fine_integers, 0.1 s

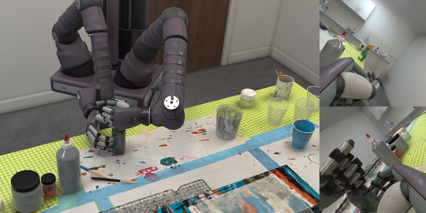R 593 272 63, 27 95 -13, 96 -27 3, 39, tips 17 13 140, 22 68 141, 4 67 141, -12 66 136, -27 63 121. L 556 203 146, -39 -90 -20, -90 41 -12, 0, tips 38 -73 114, 19 -35 67, 5 -31 68, -9 -29 62, -21 -28 61. Camera 1687 717 977, -80 -22 -55, -30 95 5
59326,27195,6263,-15131,-11702,-13520,3906,1695,1344,13982,2164,6763,14087,439,6735,14083,-1193,6622,13627,-2721,6330,12052,55582,20322,14579,9332,-16234,9144,0,3842,-7289,11446,1878,-3473,6721,543,-3102,6779,-883,-2915,6156,-2068,-2792,6140

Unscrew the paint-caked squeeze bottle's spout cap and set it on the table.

59285,26983,5744,-15197,-11743,-13474,2440,1353,5836,12487,1973,4096,13125,486,5297,13542,-1153,5986,13446,-2723,6325,12055,56245,20146,14610,10077,-16021,9659,0,3709,-7428,11377,1951,-3438,6687,546,-3038,6839,-888,-2947,6125,-2066,-3037,5394
